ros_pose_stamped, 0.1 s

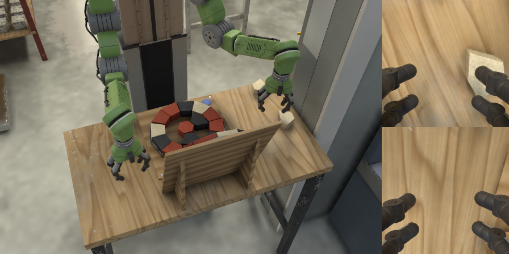R 469 -243 86, 0 0 -100, -15 99 0, 61, tips 18 -38 146, 18 38 146, -18 37 147, -18 -38 146. L 372 327 85, 0 -1 -100, 39 92 -1, 60, tips 18 38 147, 18 -38 147, -18 -38 146, -18 38 147. Base. Camera 1208 -290 1161, -60 21 -77, 33 94 0
right_pose: {position: {x: 0.4694, y: -0.2430, z: 0.0860}, orientation: {x: 0.075, y: -0.997, z: 0.000, w: 0.000}}
right_gripper: {position: 0.0605}
right_thumb: {thumb_x: 0.0181, thumb_y: -0.0380, thumb_z: 0.1463}
right_index: {index_x: 0.0184, index_y: 0.0385, index_z: 0.1464}
right_middle: {middle_x: -0.0184, middle_y: 0.0375, middle_z: 0.1466}
right_ring: {ring_x: -0.0184, ring_y: -0.0384, ring_z: 0.1464}
left_pose: {position: {x: 0.3724, y: 0.3269, z: 0.0851}, orientation: {x: -0.201, y: -0.980, z: 0.006, w: 0.000}}
left_gripper: {position: 0.0603}
left_thumb: {thumb_x: 0.0182, thumb_y: 0.0381, thumb_z: 0.1465}
left_index: {index_x: 0.0184, index_y: -0.0381, index_z: 0.1470}
left_middle: {middle_x: -0.0184, middle_y: -0.0378, middle_z: 0.1461}
left_ring: {ring_x: -0.0184, ring_y: 0.0381, ring_z: 0.1470}
base: {forward: 0.0000, left: 0.0000, turn_left: 0.000}

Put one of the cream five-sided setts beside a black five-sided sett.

right_pose: {position: {x: 0.4696, y: -0.2427, z: 0.0859}, orientation: {x: 0.075, y: -0.997, z: 0.000, w: 0.000}}
right_gripper: {position: 0.0602}
right_thumb: {thumb_x: 0.0181, thumb_y: -0.0379, thumb_z: 0.1463}
right_index: {index_x: 0.0184, index_y: 0.0386, index_z: 0.1463}
right_middle: {middle_x: -0.0184, middle_y: 0.0371, middle_z: 0.1467}
right_ring: {ring_x: -0.0184, ring_y: -0.0386, ring_z: 0.1463}
left_pose: {position: {x: 0.3791, y: 0.3520, z: 0.0853}, orientation: {x: -0.097, y: -0.995, z: 0.002, w: -0.001}}
left_thumb: {thumb_x: 0.0182, thumb_y: 0.0385, thumb_z: 0.1465}
left_index: {index_x: 0.0184, index_y: -0.0379, index_z: 0.1470}
left_middle: {middle_x: -0.0184, middle_y: -0.0381, middle_z: 0.1461}
left_ring: {ring_x: -0.0184, ring_y: 0.0379, ring_z: 0.1470}
base: {forward: 0.0001, left: 0.0000, turn_left: 0.000}
